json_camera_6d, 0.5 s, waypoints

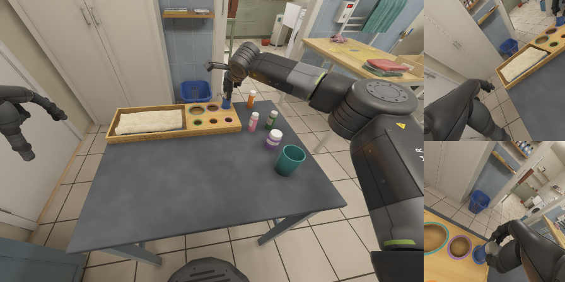R 68 -197 656, -3 60 80, -4 -80 59, 23, tips 15 26 124, 24 65 125, 5 64 125, -10 43 56, -22 42 51. L -359 -17 332, -3 67 74, 16 74 -66, 96, tips 15 12 123, 23 -105 124, 6 -106 126, -10 -40 66, -21 -39 60. Base. Head -9 37. Camera 447, 3 -67 -74
{"right": {"position": [0.068, -0.197, 0.656], "rotation": [-0.999, 0.011, -0.045, -0.035, -0.803, 0.595], "gripper": 0.023, "thumb": [0.015, 0.026, 0.124], "index": [0.024, 0.065, 0.125], "middle": [0.005, 0.064, 0.125], "ring": [-0.010, 0.043, 0.056], "little": [-0.022, 0.042, 0.051]}, "left": {"position": [-0.359, -0.017, 0.332], "rotation": [0.987, -0.095, 0.126, 0.155, 0.739, -0.655], "gripper": 0.096, "thumb": [0.015, 0.012, 0.123], "index": [0.023, -0.105, 0.124], "middle": [0.006, -0.106, 0.126], "ring": [-0.010, -0.040, 0.066], "little": [-0.021, -0.039, 0.060]}, "base": [0.000, 0.000, 0.000], "head": [-0.156, 0.654]}

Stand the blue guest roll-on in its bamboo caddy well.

{"right": {"position": [0.068, -0.196, 0.657], "rotation": [-0.999, 0.011, -0.045, -0.036, -0.803, 0.594], "gripper": 0.009, "thumb": [0.015, 0.042, 0.120], "index": [0.023, 0.058, 0.123], "middle": [0.006, 0.056, 0.122], "ring": [-0.011, 0.044, 0.055], "little": [-0.021, 0.042, 0.051]}, "left": {"position": [-0.359, -0.017, 0.331], "rotation": [0.987, -0.095, 0.127, 0.155, 0.740, -0.655], "gripper": 0.096, "thumb": [0.015, 0.012, 0.123], "index": [0.023, -0.106, 0.125], "middle": [0.006, -0.107, 0.126], "ring": [-0.010, -0.040, 0.066], "little": [-0.021, -0.039, 0.060]}, "base": [0.000, 0.000, 0.000], "head": [-0.155, 0.653]}
